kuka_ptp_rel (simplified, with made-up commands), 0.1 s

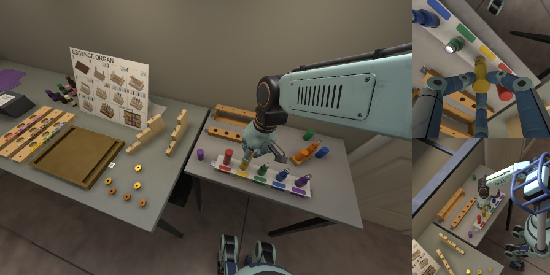R joints -19 -2 118 -2 54 -73, 334 120 137, -1 2 -100, -5 100 2, 20, tips 0 -17 145, 15 9 146, -17 10 146. Torso joints 205. Base. Camera 49 222 594, 58 10 -81, 16 -99 0

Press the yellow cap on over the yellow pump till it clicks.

PTP_REL {A1 0.05, A2 0.54, A3 0.27, A4 -0.02, A5 -0.80, A6 -0.01}
GRIP(4.8)
